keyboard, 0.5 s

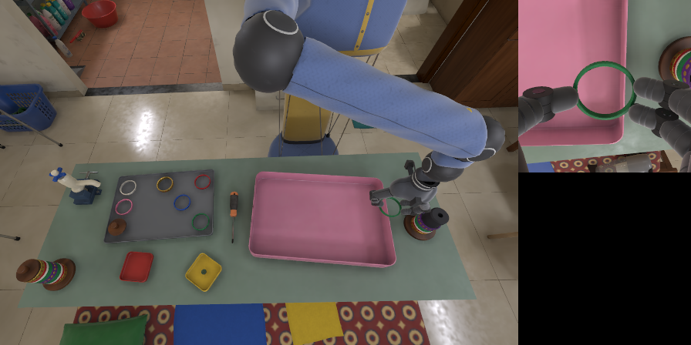R 403 749 272, 1 100 0, 98 -1 -17, 52, tips 0 -38 164, 15 38 166, -15 37 166. Base. Camera 914, -3 88 48, 100 4 0

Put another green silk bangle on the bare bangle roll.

> d121 s16 q6 x15
